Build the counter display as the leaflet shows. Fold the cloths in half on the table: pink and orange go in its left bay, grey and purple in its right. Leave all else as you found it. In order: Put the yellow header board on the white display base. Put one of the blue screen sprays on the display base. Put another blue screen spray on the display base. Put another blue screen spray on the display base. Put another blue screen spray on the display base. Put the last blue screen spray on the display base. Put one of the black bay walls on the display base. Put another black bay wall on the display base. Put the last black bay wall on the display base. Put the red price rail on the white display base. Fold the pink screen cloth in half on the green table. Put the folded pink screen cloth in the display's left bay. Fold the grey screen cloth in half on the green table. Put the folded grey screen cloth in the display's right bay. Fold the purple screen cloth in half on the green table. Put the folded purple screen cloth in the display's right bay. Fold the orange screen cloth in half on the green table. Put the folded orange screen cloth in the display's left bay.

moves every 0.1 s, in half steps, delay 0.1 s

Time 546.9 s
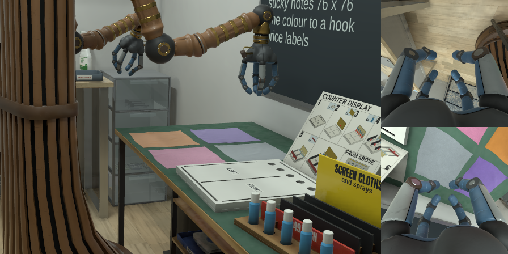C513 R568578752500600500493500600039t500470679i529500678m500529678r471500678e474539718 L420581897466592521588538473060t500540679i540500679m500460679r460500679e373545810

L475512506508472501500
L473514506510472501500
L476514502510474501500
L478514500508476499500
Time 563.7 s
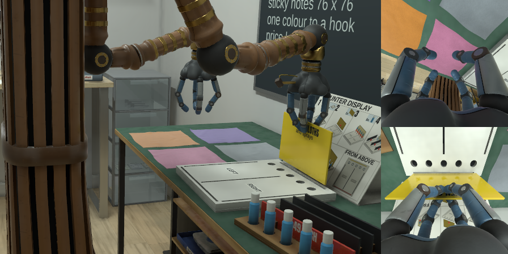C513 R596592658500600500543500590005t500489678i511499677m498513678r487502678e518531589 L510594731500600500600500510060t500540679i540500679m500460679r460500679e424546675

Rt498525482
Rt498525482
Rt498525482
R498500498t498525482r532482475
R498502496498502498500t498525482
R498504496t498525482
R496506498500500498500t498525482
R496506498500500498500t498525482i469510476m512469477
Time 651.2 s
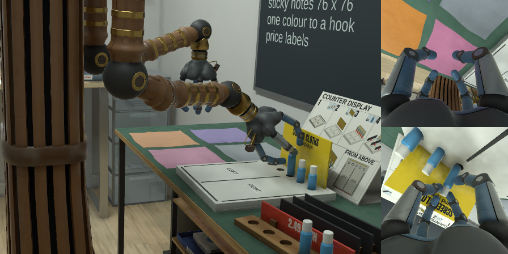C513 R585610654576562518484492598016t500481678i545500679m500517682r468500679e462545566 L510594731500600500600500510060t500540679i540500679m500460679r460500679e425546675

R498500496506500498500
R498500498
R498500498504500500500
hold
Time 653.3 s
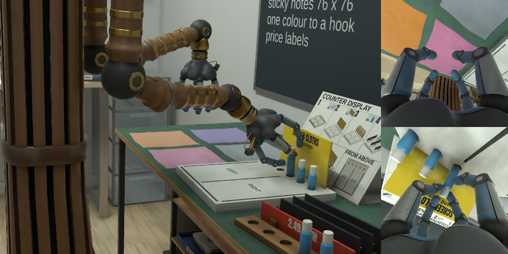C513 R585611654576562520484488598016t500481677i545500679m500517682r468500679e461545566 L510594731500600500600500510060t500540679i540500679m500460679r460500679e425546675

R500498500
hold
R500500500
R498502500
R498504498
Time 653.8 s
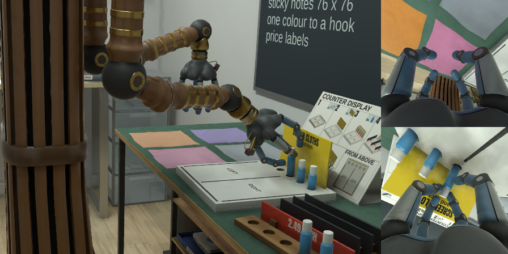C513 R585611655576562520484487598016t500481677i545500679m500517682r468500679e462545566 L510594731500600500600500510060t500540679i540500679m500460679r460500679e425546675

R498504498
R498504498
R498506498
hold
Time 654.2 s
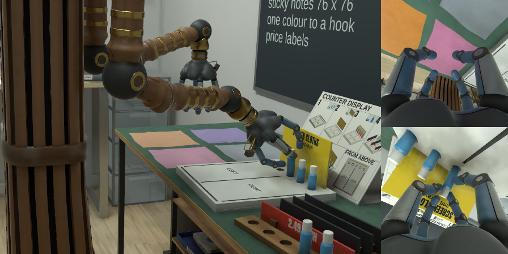C513 R585613655576562520484487598016t500481677i545500679m500517682r468500679e462545566 L510594731500600500600500510060t500540679i540500679m500460679r460500679e425546675

hold
hold
R498504498
R498512498
R498514498
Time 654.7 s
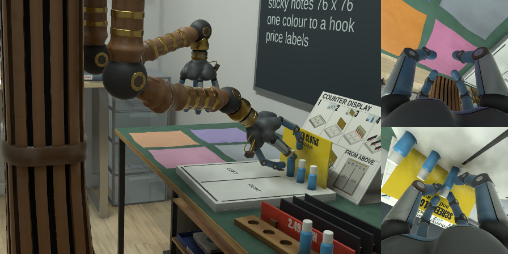C513 R585614655576562520484488598016t500481677i545500679m500517682r468500679e462545566 L510594731500600500600500510060t500540679i540500679m500460679r460500679e425546675

R498512498
R498508498
hold
hold
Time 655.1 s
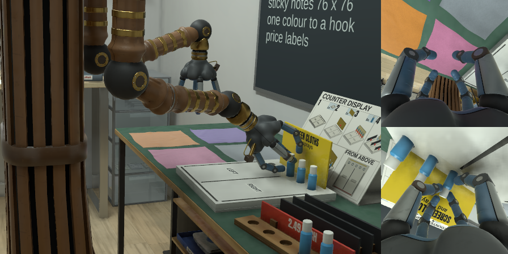C513 R585616655576561520484487598016t500481677i545500679m500517682r468500679e463545567 L510594731500600500600500510060t500540679i540500679m500460679r460500679e425546675

Rt500492499m500505500
Rt500493499
Rt500493498
Rt500497501m500505500
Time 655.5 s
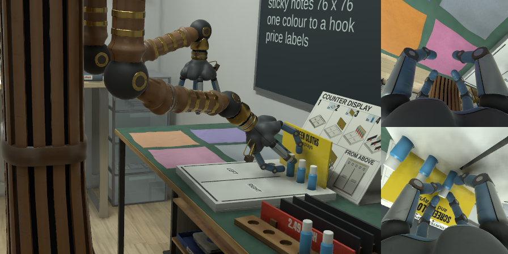C513 R585617654576562520484488598024t500476677i545500679m500520682r468500679e463545567 L510594731500600500600500510060t500540679i540500679m500460679r460500679e425546675

Rt500499502m500505500
Rm500505500
Rt500500501m500505500
Rt500500501m500505500
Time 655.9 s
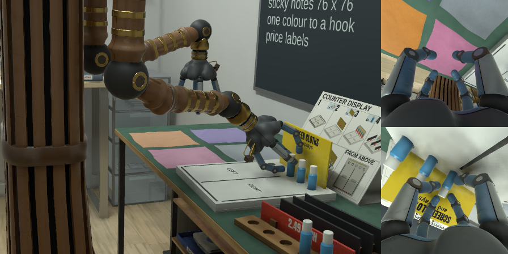C513 R585616655576562520484488598032t500473678i545500679m500525682r468500679e463545567 L510594731500600500600500510060t500540679i540500679m500460679r460500679e425546675

Rm500505500
Rm500505499
Rm500505499
Rm500504499
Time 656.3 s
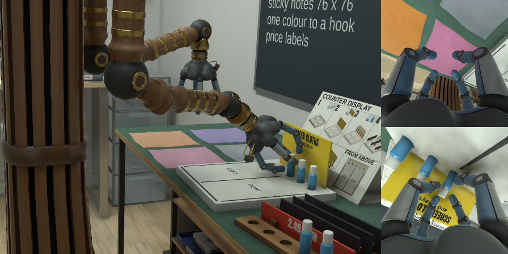C513 R585616655576562520484487598038t500473679i545500679m500531682r468500679e463545567 L510594731500600500600500510060t500540679i540500679m500460679r460500679e425546675

R498496498
R498488498m500500499
R498480498m500499499
R494470498m500498499
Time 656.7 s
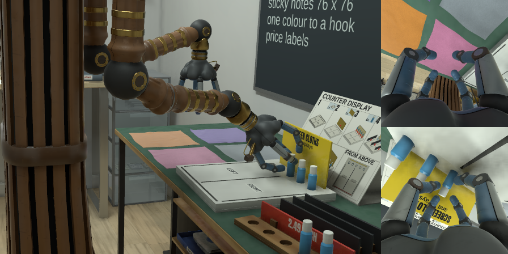C513 R585615654576562520484487598041t500473679i545500679m500534680r468500679e463545566 L510594731500600500600500510060t500540679i540500679m500460679r460500679e425546675

R490460495m500499499
R479452490
R465448483
R456446475
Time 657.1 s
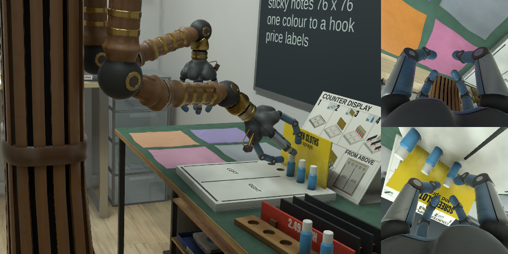C513 R583607654576562520484487598039t500473679i545500679m500532679r468500679e458545565 L510594731500600500600500510060t500540679i540500679m500460679r460500679e425546675

R457450465
R468466445
R483482427498502500500
R494492415496502500500e445486484
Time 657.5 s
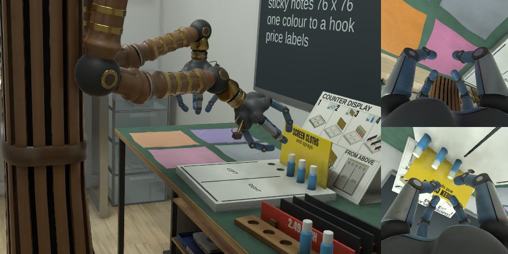C513 R574597646576562520484487598039t500473679i545500679m500532679r468500679e445543560 L510594731500600500600500510060t500540679i540500679m500460679r460500679e425546675

R499498410e449486482
R499498408498504498500
R497498410498504498500
R497498410496502500500
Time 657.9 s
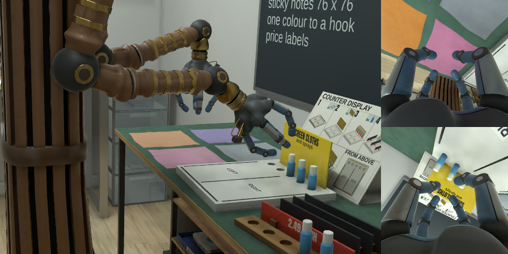C513 R573596627576562518485489598039t500473679i545500679m500532679r468500679e434540556 L510594731500600500600500510060t500540679i540500679m500460679r460500679e425546675

R497498410496502500500
R499498410498504500500
R497500410498504500500
R497498410
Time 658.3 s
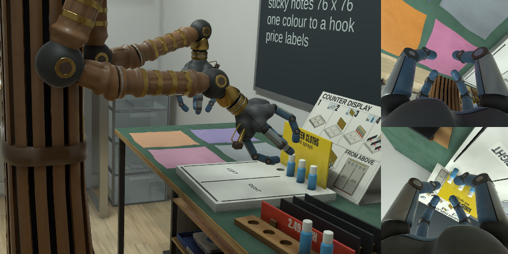C513 R572596607576563516487491599039t500473679i545500679m500532679r468500679e426536549 L510594731500600500600500510060t500540679i540500679m500460679r460500679e425546675

R497498410496502500500
R497498410
R497498410498502500500
R497498410498504500500
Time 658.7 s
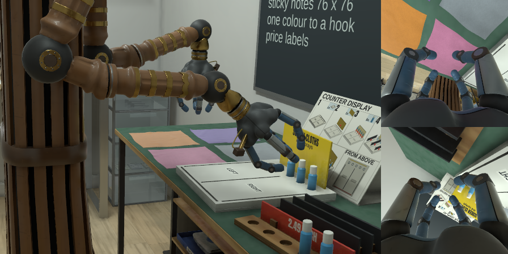C513 R571596584576563514488493599039t500473679i545500679m500532679r468500679e421532538 L510594731500600500600500510060t500540679i540500679m500460679r460500679e425546675

R499498412496504500500
R497498411
R497498410496502500500e489480461
R497498410
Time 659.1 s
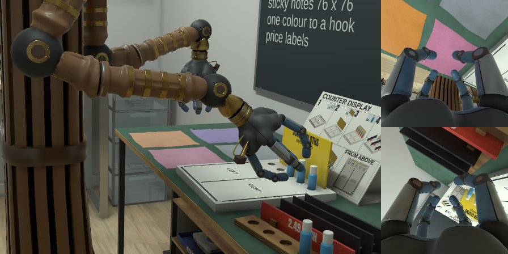C513 R571595567576564511490495599039t500473679i545500679m500532679r468500679e419529530 L510594731500600500600500510060t500540679i540500679m500460679r460500679e425546675

R497498411498504500500
R497496411498504500500
R497498411496502500500
R497498411496502500500
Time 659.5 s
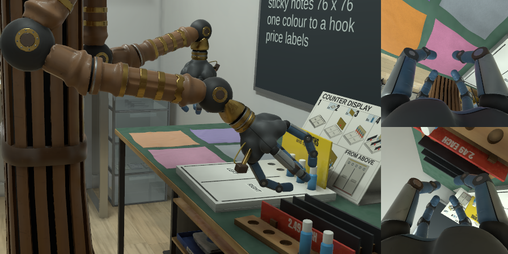C513 R570595546576564509492497600039t500473679i545500679m500532679r468500679e418524520 L510594731500600500600500510060t500540679i540500679m500460679r460500679e425546675

R497498411
R495502413498502500500
R496506423496502498500
R496522448
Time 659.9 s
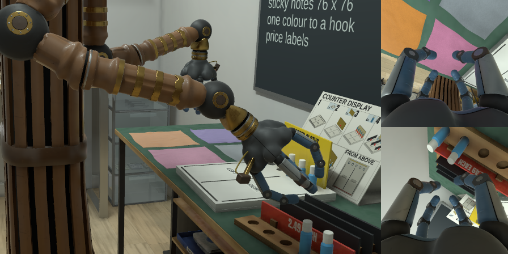C513 R570595527576565507492499600039t500473679i545500679m500532679r468500679e418517507 L510594731500600500600500510060t500540679i540500679m500460679r460500679e425546675

R496538472498502500500
R497544488
R498542500
R498532502
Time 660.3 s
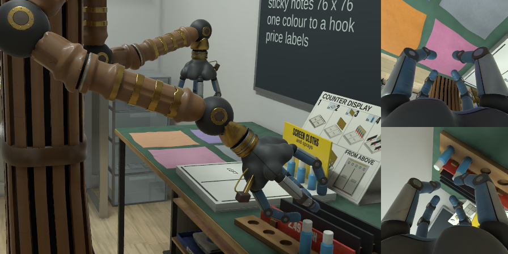C513 R569603518577564505493500600039t500473679i545500679m500532679r468500679e421516504 L510594730500600500600500510060t500540679i540500679m500460679r460500679e425546675

R496522502
R496510502
R498502502
hold
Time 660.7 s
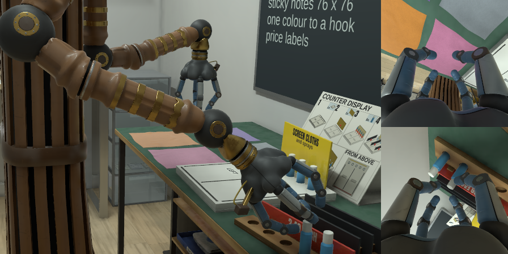C513 R569608519577564505494500600039t500473679i545500679m500532679r468500679e422518506 L510594731500600500600500510060t500540679i540500679m500460679r460500679e425546675

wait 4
R498498502
hold
hold
R496498502
hold
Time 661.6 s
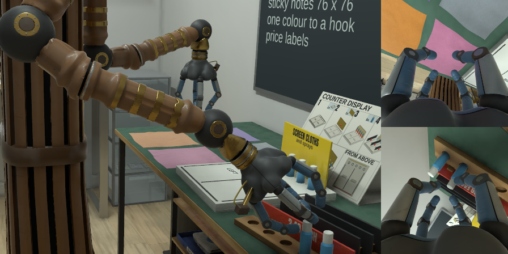C513 R569609519576564505494500600039t500473679i545500679m500532679r468500679e422518506 L510594731500600500600500510060t500540679i540500679m500460679r460500679e425546675

hold
R498502500
R498508500
R498514502
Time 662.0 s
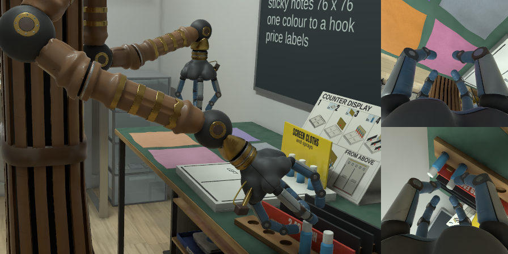C513 R569609519577564505494500600039t500473679i545500679m500532679r468500679e422518506 L510594731500600500600500510060t500540679i540500679m500460679r460500679e425546675

R498520502
R496522500e505510510
R498520500e505508508
R498516500e506506504
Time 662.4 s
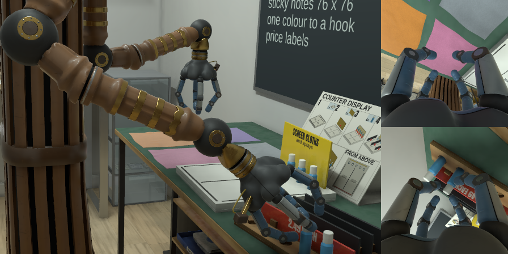C513 R569614519577564505494500600039t500473679i545500679m500532679r468500679e423520507 L510594731500600500600500510060t500540679i540500679m500460679r460500679e425546675

R498510500e504504502
R496504500e500502502
Re500500502
hold
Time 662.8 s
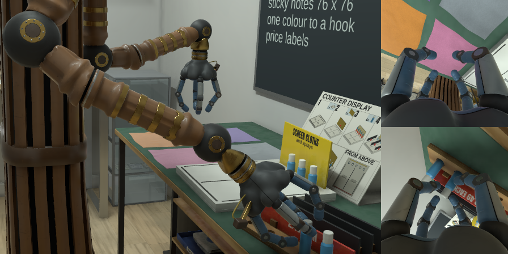C513 R569616519577564505494500600039t500473679i545500679m500532679r468500679e424521508 L510594731500600500600500510060t500540679i540500679m500460679r460500679e425546675

hold
Rt500504500m500497500
hold
Rt500504500
Rt500504500m500497500
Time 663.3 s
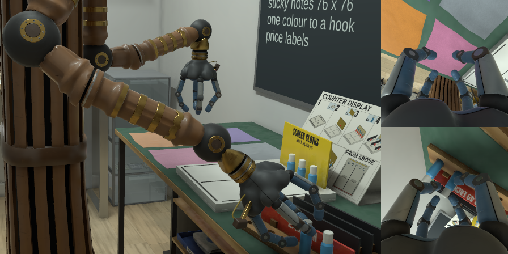C513 R569616519576564505494500600034t500476679i545500679m500531679r468500679e424521508 L510594731500600500600500510060t500540679i540500679m500460679r460500679e425546675

Rt500504500m500497500
Rt500504500m500497500
Rt500504500m500497500
Rt500504500m500497500
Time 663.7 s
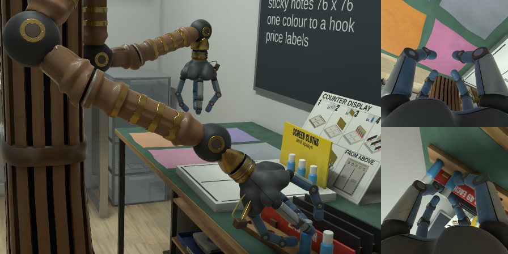C513 R569616519576564505494500600026t500481679i545500679m500527679r468500679e424521508 L510594731500600500600500510060t500540679i540500679m500460679r460500679e425546675

Rt500504500m500497500
Rt500504500m500497500
Rt500504499m500497500
Rt500504499m500497500
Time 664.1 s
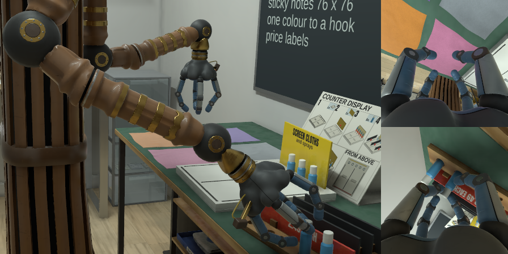C513 R569616519576564505494500600019t500486679i545500679m500524679r468500679e424521508 L510594731500600500600500510060t500540679i540500679m500460679r460500679e425546675

Rt500505499
Rt500505499m500497500
R498496502t500505499
R498494502t500505498
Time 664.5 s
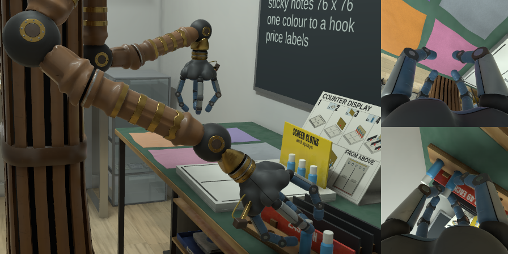C513 R569616519577564505494500600017t500488680i545500679m500525681r468500679e424521508 L510594731500600500600500510060t500540679i540500679m500460679r460500679e425546675

R498490500t500506498m501496499
R498484500
R498478500
R498470502
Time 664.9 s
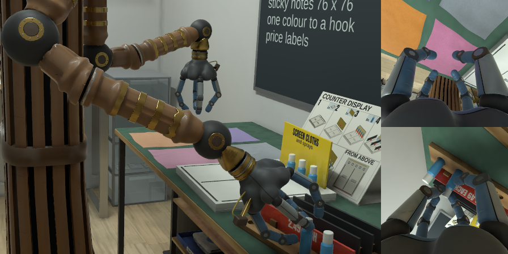C513 R569614519576564505494500600016t500491680i545500679m500527682r468500679e423520508 L510594731500600500600500510060t500540679i540500679m500460679r460500679e425546675

R498462502
R498452502
R498444502
R497444510
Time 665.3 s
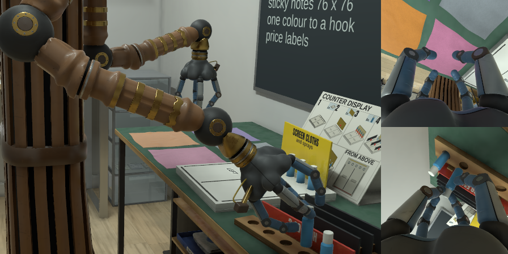C513 R569606519576564505494500600016t500491680i545500679m501527682r468500679e421517506 L510594731500600500600500510060t500540679i540500679m500460679r460500679e425546675

R498448524
R499464544500498498500
R497482562e489520539
R497494570e490528551
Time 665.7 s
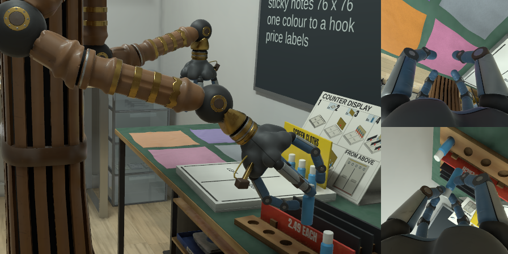C513 R569596524576564505493500600016t500491680i545500679m501527682r468500679e418516507 L510594730500600500600500510060t500540679i540500679m500460679r460500679e425546675

R496498576500498500500e494528552
R496500578e496526552
R498502578e498524550
R496502576502498500500e500520548
